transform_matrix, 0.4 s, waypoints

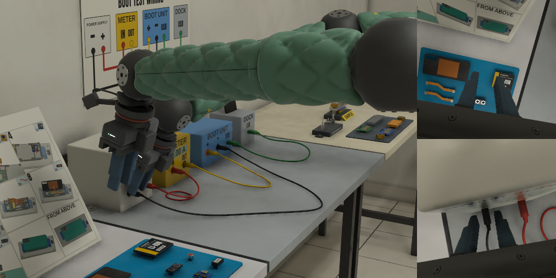R 1042 -13 817, 42 -13 -90, -30 -95 0, 26. L 989 256 928, 24 -8 -97, -30 -95 0, 26. Base. Camera 587 1404 1349, 19 -94 -27, -98 -20 1
right matrix: 0.855 -0.298 0.424 1.042 -0.268 -0.955 -0.130 -0.013 0.443 -0.003 -0.896 0.817; gripper: 0.026
left matrix: 0.923 -0.298 0.245 0.989 -0.288 -0.955 -0.076 0.256 0.256 0.000 -0.967 0.928; gripper: 0.026
base: 0.000 0.000 0.000

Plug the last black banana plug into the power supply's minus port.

right matrix: 0.856 -0.300 0.422 0.977 -0.269 -0.954 -0.133 0.007 0.442 0.000 -0.897 0.876; gripper: 0.040
left matrix: 0.921 -0.297 0.253 0.989 -0.288 -0.955 -0.076 0.256 0.264 -0.003 -0.964 0.928
